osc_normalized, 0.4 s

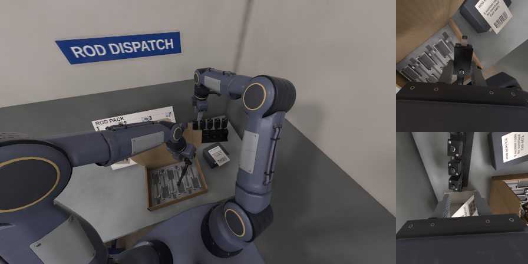R 559 -253 1107, 12 7 -99, -98 15 -11, 50. L 357 -116 1044, 1 -26 -96, -71 -68 18, 33. Base. Head -23 48. Camera 46 -32 1588, 61 -26 -75, -39 -92 0

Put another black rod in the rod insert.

[0.197, 0.024, -0.222, -0.078, 0.169, -0.215, 0.10, 0.068, 0.049, -0.196, 0.156, 0.066, 0.439, 1.00, 0.000, 0.000, 0.000, 0.000, 0.000]
